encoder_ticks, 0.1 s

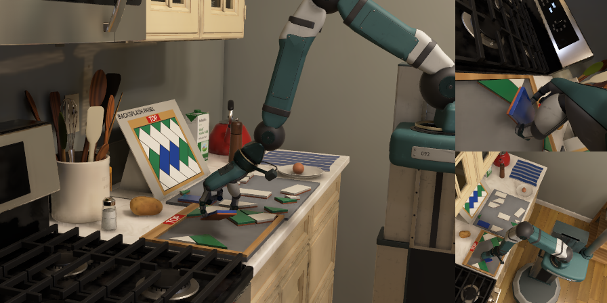R joints 79 48 119 -27 -25, 156 -506 78, -23 -14 -96, 50 -86 0, 33, tips 16 14 124, 16 79 125, 7 45 63. Torso joints 852. Base. Camera 1555 17 540, -92 -33 -20, -34 94 3
2949,2597,3399,1743,1766,33,16,14,124,16,79,125,7,45,63,852,0,0,2048

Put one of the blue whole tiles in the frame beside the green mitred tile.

2957,2607,3399,1731,1761,18,16,25,123,16,68,124,7,45,62,852,0,0,2048
